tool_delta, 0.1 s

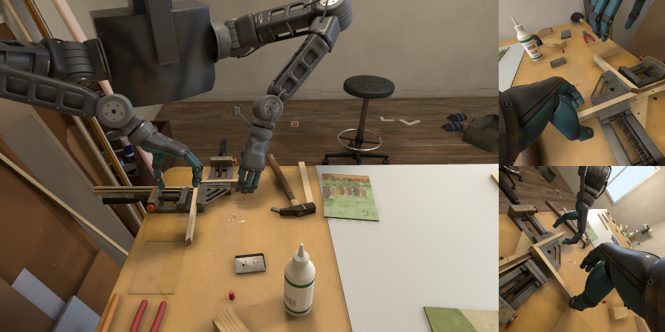R -194 489 652, 5 97 -25, 98 0 20, 65, tips 15 7 124, 21 87 125, 4 87 125, -12 87 122. L -47 581 777, -35 93 14, 2 -14 99, 54, tips 15 -13 124, 21 -82 125, 4 -82 125, -13 -79 122. Camera 1520, -2 56 82, 100 4 0

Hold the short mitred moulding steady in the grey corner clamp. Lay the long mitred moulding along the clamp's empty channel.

R499493487501500500500t500500500i500500500m500500500r500500500 L506503480500500500501t500501500i500500500m500500500r500497500
